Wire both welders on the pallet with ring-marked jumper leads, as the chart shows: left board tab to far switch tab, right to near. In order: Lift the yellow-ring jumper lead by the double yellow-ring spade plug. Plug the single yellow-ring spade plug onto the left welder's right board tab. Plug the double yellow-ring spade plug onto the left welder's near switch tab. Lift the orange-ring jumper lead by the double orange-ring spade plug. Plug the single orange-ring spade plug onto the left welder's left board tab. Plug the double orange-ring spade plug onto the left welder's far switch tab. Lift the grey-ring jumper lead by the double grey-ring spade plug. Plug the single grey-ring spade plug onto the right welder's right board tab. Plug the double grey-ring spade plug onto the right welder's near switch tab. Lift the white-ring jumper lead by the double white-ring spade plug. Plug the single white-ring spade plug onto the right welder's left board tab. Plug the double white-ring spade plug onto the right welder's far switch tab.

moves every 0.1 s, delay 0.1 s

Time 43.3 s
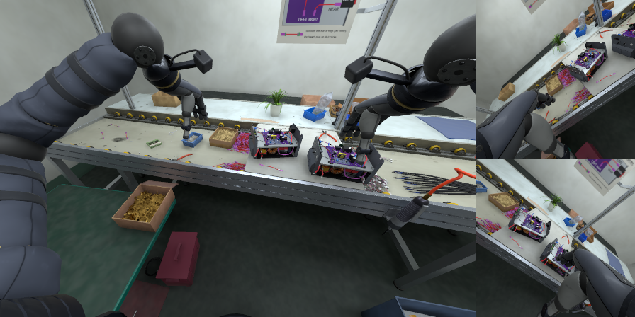C539 R567553330500600500524500597096t515488623i521606624m504606625r487607622l472604602e621536262 L467552355500600500476500403096t515512623i521394624m504394625r487393622l472396602e393541309 E514538

hold
R500501500
R499504501501499502500
R499509503503497504500
R498514503504495506500e508519494
R497519503505494508500e511527491
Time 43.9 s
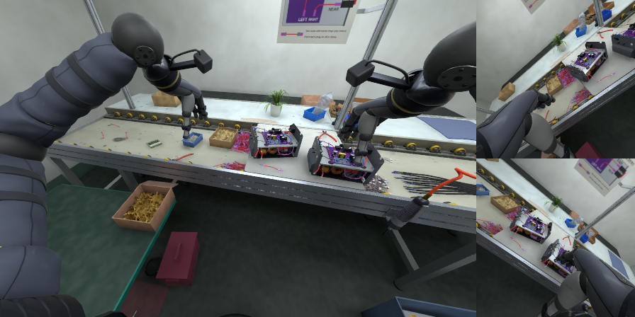C539 R566554330498600501522499597096t515488623i521606624m504606625r487607622l472604602e623538261 L467552355500600500476500403096t515512623i521394624m504394625r487393622l472396602e393541309 E514538

R497522503507493509500e513531486
R496522501509493510500e514533481
R496521498510493511500e513533478
R497519495511493510500e512531474 Le500499500
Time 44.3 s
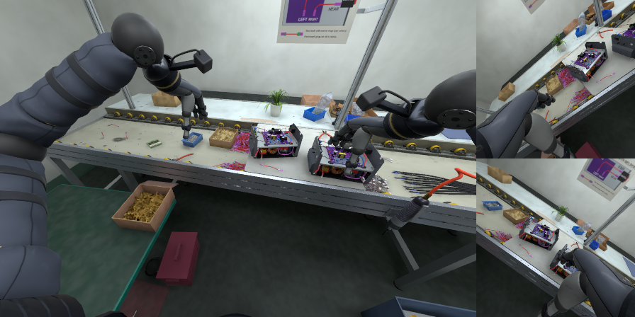C539 R564564332483598511512491599096t515488623i521606624m504606625r487607622l472604602e628551256 L467552355500600500476500403096t515512623i521394624m504394625r487393622l472396602e393541309 E514538

R497517493511493508500e510526472
R497514491510494507500e508524473
R496511490509495506500e506519475
R496509490508495505500e504513477
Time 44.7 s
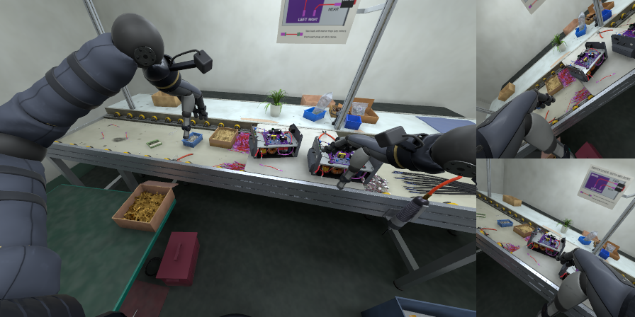C539 R562571330469592524504476597096t515488623i521606624m504606625r487607622l472604602e632563244 L467552355500600500476500403096t515512623i521394624m504394625r487393622l472396602e393541309 E514538

R497506491506496503500e504508480
R498504493504497502500e503505485
R499502496
R499501499501499500500
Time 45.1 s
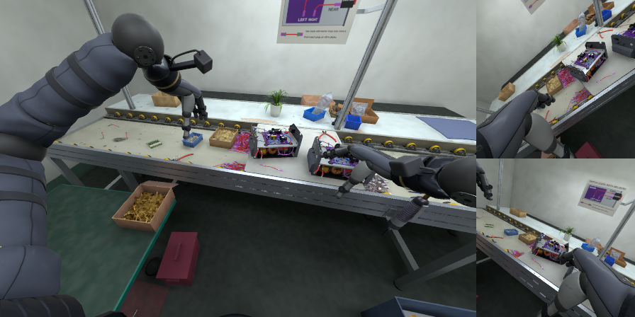C539 R561574326464588531500467594096t515488623i521606624m504606625r487607622l472604602e634567235 L467552355500600500476500403096t515512623i521394624m504394625r487393622l472396602e393541309 E514538

hold
R500500500
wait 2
L501502500500501499500
L504507501501502497500
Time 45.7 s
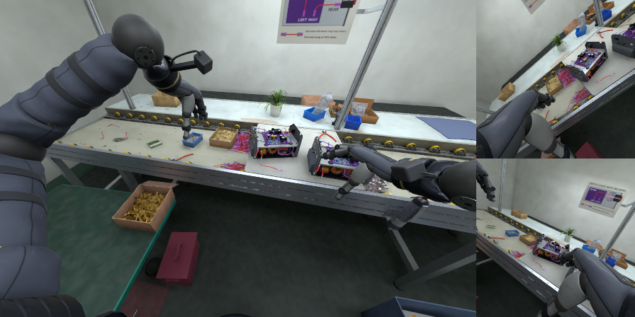C539 R560574326463587532499466594096t515488623i521606624m504606625r487607622l472604602e634568235 L467552355500600500476500403096t515512623i521394624m504394625r487393622l472396602e393541309 E514538

L508513501502503495500e496516500
L512518501503505492500e493521498
L515522500504506490500e491525496
L517524498505507488500e489526493
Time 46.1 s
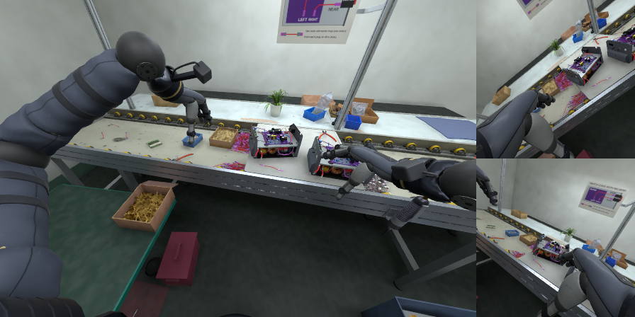C539 R560574326463587531499466594096t515488623i521606624m504606625r487607622l472604602e634568235 L471557355508600502472504404096t515512623i521394624m504394625r487393622l472396602e391546309 E514538

L517524494505508487500e487527490
Re500502500 L516522490506508486500e486527487
L516519487506508486500e488527486
L515516484505508488500e487521485
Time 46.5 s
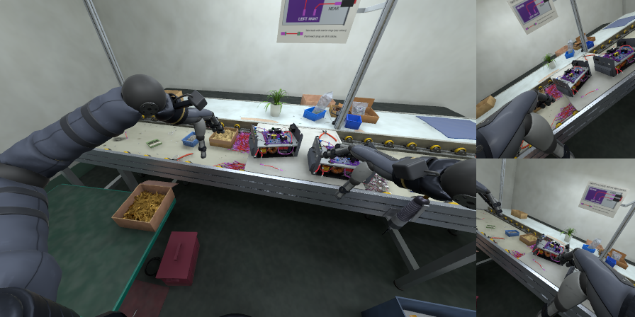C539 R560573326463587531499466594096t515488623i521606624m504606625r487607622l472604602e634568235 L479567353527596508463518409096t515512623i521394624m504394625r487393622l472396602e386558305 E514538

L512513483504507489500e489516485
L510509484503506491500e490514487
L507506487503505493500e492510489
L504504491502503495500
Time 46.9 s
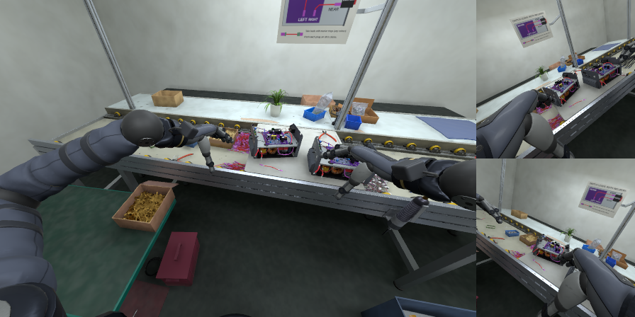C539 R560574326463587531499466594096t515488623i521606624m504606625r487607622l472604602e634568235 L486573346543589511457531415096t515512623i521394624m504394625r487393622l472396602e381566299 E514538

L502502496
hold
hold
L500500500
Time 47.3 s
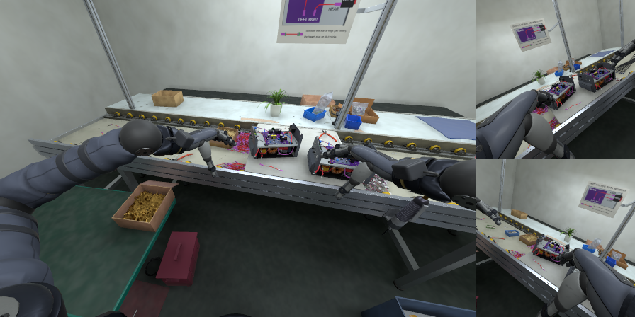C539 R560574326463587531499466594096t515488623i521606624m504606625r487607622l472604602e634568235 L487574344548587511457534417096t515512623i521394624m504394625r487393622l472396602e380567297 E514538

hold
Lm500501500
Li498500500m500515500r500508501l500501501
Li496500500m500547485r500538496l502520507
Li495500500m501554465r502562471l505552498
Lm502540454r502552450l507562471
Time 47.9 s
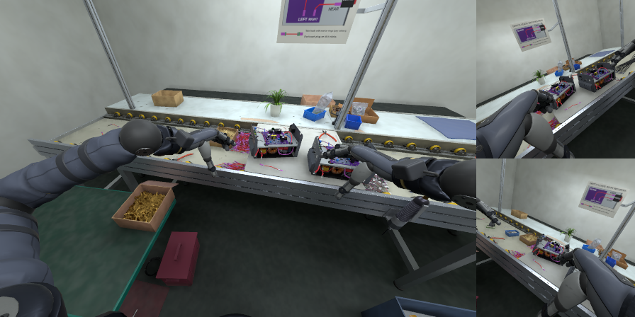C539 R560574326463587531499466594096t515488623i521606624m504606625r487607622l472604602e634568235 L487574344548587511457534417085t515512623i518395624m504429617r487421621l473410608e380567297 E514538

Li498500500m502516466r503524452l505539452
Ll502512463
Lm501501495l500499484
Lr500500498l501500497
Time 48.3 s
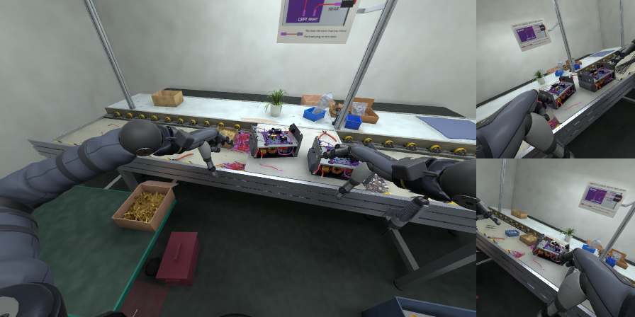C539 R560574326463587531499466594096t515488623i521606624m504606625r487607622l472604602e634568235 L487574344548587511457534417072t515512623i515395624m506456576r490460567l479462563e380567297 E514538

Rm500499500 Lm500500499l501500498
Ri498500500m500485500r500492501l500499501
Ri496500500m500453485r500462496l502480507
Ri495500500m501446465r502438471l505448498 Ll500499499
Rm502460454r502448450l507438471
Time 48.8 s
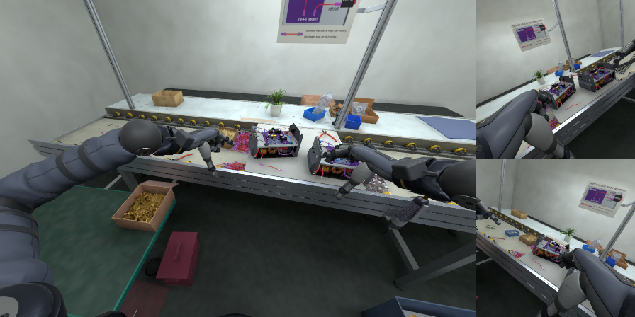C539 R560574326463587531499466594092t515488623i519606624m504584623r487592623l472598605e634568235 L487574344547587511457534417072t515512623i515394624m506456574r490460566l479462560e380567297 E514538

Ri498500500m502484466r503476452l505461452
Rl502488463
Rm501499495l500501484
Rr500500498l501500497
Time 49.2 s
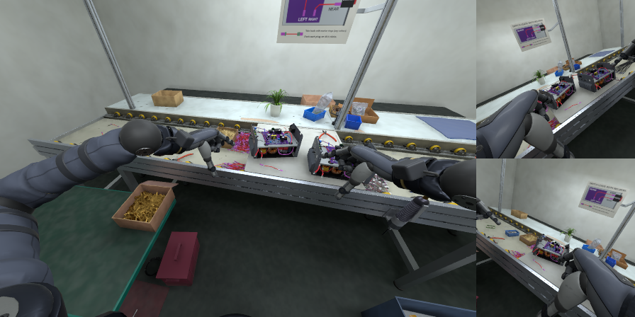C539 R560574326463587531499466594072t515488623i516605624m506544577r490540571l479538569e634568235 L487574344548587511457534417072t515512623i515394624m506456574r490460566l479461559e380567297 E514538

Rl501500498 E507500
E527502
E557504
Rl500501499 E590506
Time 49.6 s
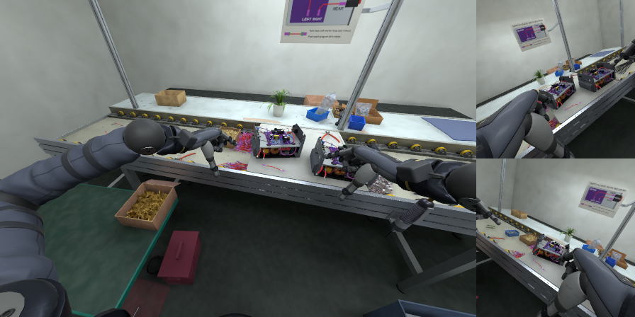C539 R562574325463587532500466594072t515488623i515606624m507544575r490540566l479538561e634568233 L489574344548587510455534417072t515512623i515394624m506456574r490460566l479461559e381567299 E514538

E619508
E638509
E647509
E644509
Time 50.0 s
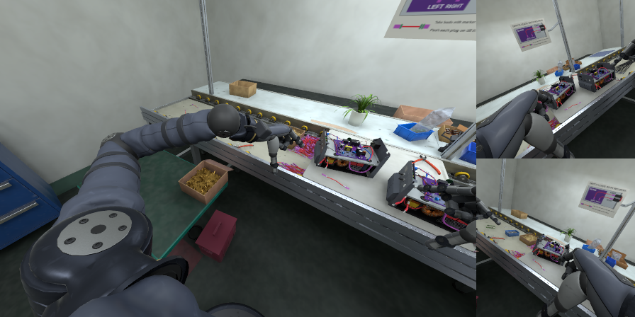C541 R599573285482587545544466583072t515488623i515606624m507544575r490540566l479539559e621567170 L543573335547587487422534447072t515512623i515394624m506456574r490460566l479461559e426566345 E542540

E629508
E605507
E572505
hold
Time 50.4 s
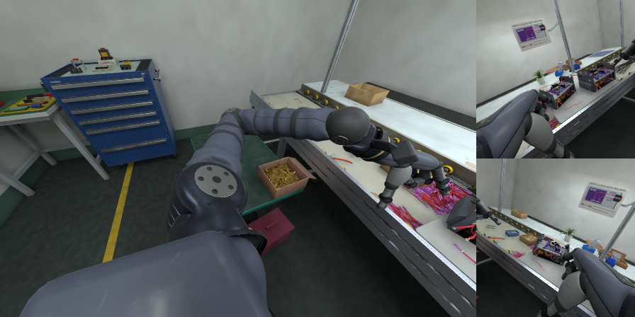C543 R614572226508587548580466550072t515488623i515606624m507544575r490540566l479539559e574567116 L591572298534587465406534494072t515512623i515394624m506456574r490460566l479461559e495566365 E572542

hold
hold
hold
hold
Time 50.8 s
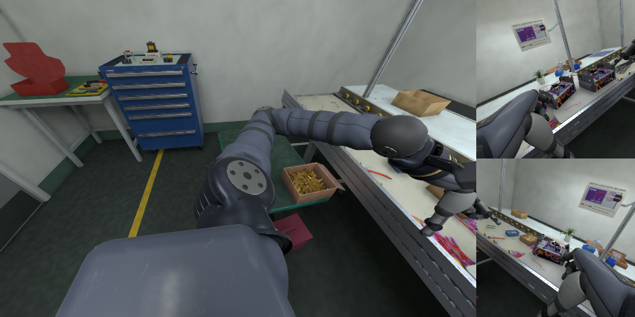C543 R611572204516587546588466534072t515488623i515606624m507544575r490540566l479539559e552566104 L602572280527587459407534511072t515512623i515394624m506456574r490460566l479461559e520565363 E583543

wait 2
R500499500 L500499500
R500496500e499493499 L500495500e500496500
R500490500e499487499 L500490500e500490500
R499484500e499484500 L499485500e499485500
R499480500e500480500 L499480500e500480500
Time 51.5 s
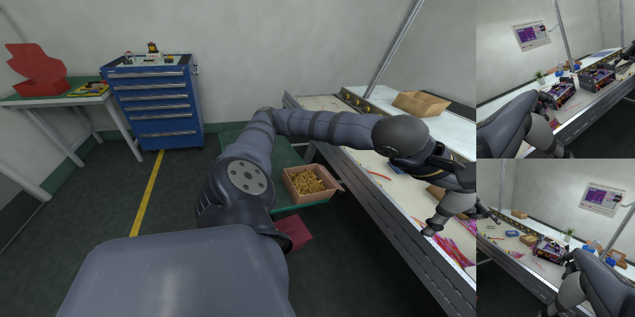C543 R611572204516587546588466534072t515488623i515606624m507544575r490540566l479539559e551565104 L602572279527587459407534511072t515512623i515394624m506456574r490460566l479461559e521565363 E583543

R500476500e501479500 L500476500e501479500
R501474499e502479501 L500474500e502479499
R500477500e501479500 L500477499e501478500
R500480500e500480500 L500479500e500480500
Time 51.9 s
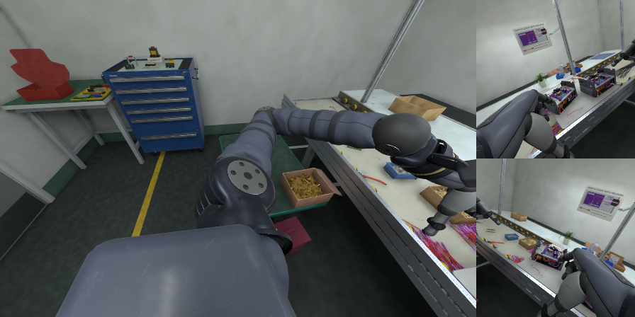C543 R611571204516587546588466534072t515488623i515606624m507544575r490540566l479539559e552566104 L602571279527587459407534511072t515512623i515394624m506456574r490460566l479461559e521566363 E583543

R500480500e500480500 L500480500e500480500
R500479500e500479500 L500480500e500479500
R499480500e500480500 L500480500e499480500
R499479500e500479500 L500478500e500479500
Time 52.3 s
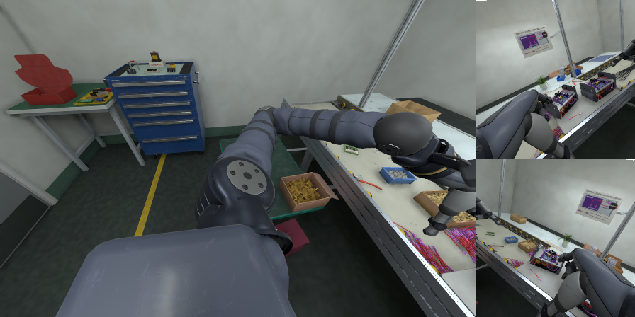C543 R611570204517587546588466534072t515488623i515606624m507544575r490540566l479539559e552564104 L602571279527587459407534511072t515512623i515394624m506456574r490460566l479461559e521564363 E583543

R500480500e500479500 L500479500e500479500
R500479500e500479500 L500480500e500480500
R500479500e500479500 L500480500e499480500
R500479500e500479500 L499479500e499479500
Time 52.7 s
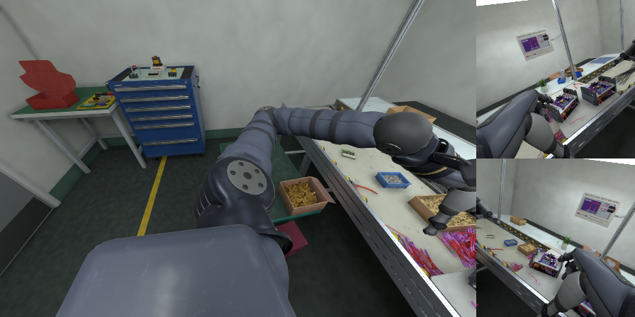C543 R611571204516587546588466534072t515488623i515606624m507544575r490540566l479539559e552565104 L602571279527587459407534511072t515512623i515394624m506456574r490460566l479461559e521565363 E583543

R500479500e500479500 L499478500e499478500
R500479500e500478500 L500478500e500478500
R500478500e500478500 L500479500e500478500
R500478500e500478500 L500479500e500479500
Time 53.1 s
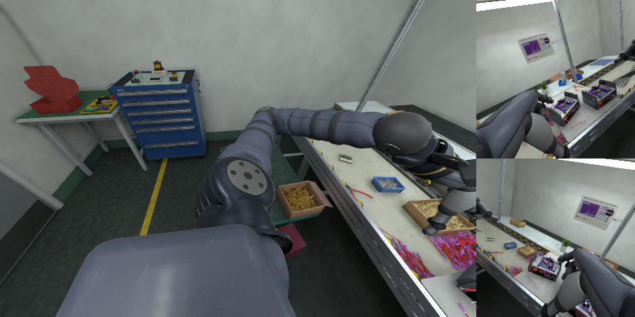C543 R611571204516587546588466534072t515488623i515606624m507544575r490540566l479539559e552566104 L602571279527587459407534511072t515512623i515394624m506456574r490460566l479461559e521566363 E583543

R500479500e500479500 L500479500e500479500
R500482500e499480499 L500481500e499480500
R500486500e498482499 L500486500e498481501
R499492500e498488499 L500492500e498488501
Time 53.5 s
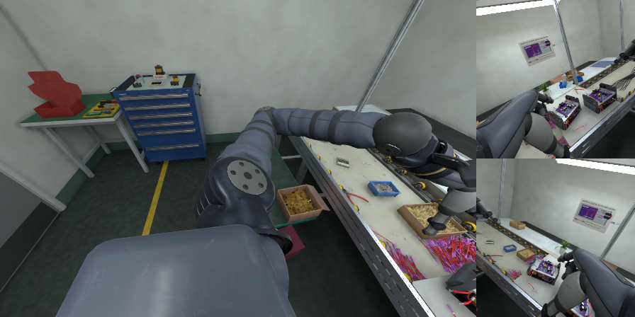C543 R611571204517587546588466534072t515488623i515606624m507544575r490540566l479539559e552564104 L602571279527587459407534511072t515512623i515394624m506456574r490460566l479461559e521564363 E583543

hold
hold
hold
B500500503
